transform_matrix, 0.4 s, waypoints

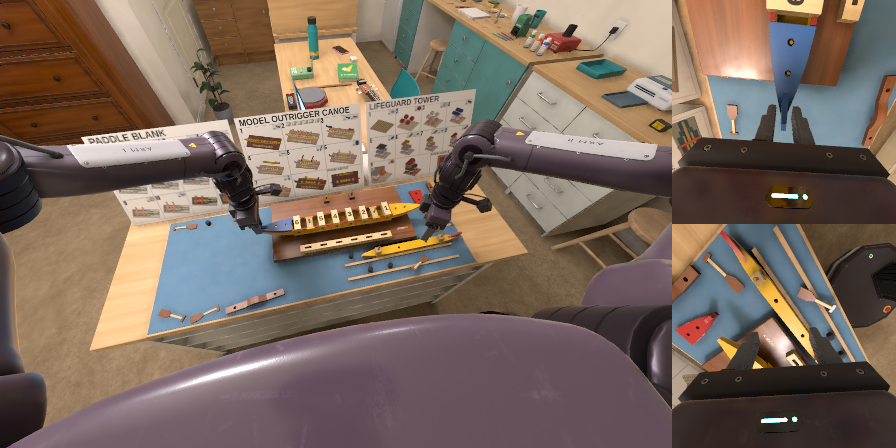R 416 -348 127, 0 1 -100, -86 51 0, 68. L 533 144 100, 0 0 -100, -100 1 0, 21. Base. Camera 124 -16 684, 53 -11 -84, -20 -98 0
right matrix: -0.509 -0.860 -0.002 0.416 -0.860 0.509 0.006 -0.348 -0.004 0.005 -1.000 0.127; gripper: 0.068
left matrix: -0.014 -1.000 -0.002 0.533 -1.000 0.014 0.002 0.144 -0.002 0.002 -1.000 0.100; gripper: 0.021
base: 0.000 0.000 0.000

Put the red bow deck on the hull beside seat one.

right matrix: -0.509 -0.861 -0.002 0.415 -0.860 0.509 0.006 -0.348 -0.004 0.005 -1.000 0.127; gripper: 0.025
left matrix: -0.013 -1.000 -0.001 0.534 -1.000 0.013 0.003 0.144 -0.003 0.001 -1.000 0.100; gripper: 0.024
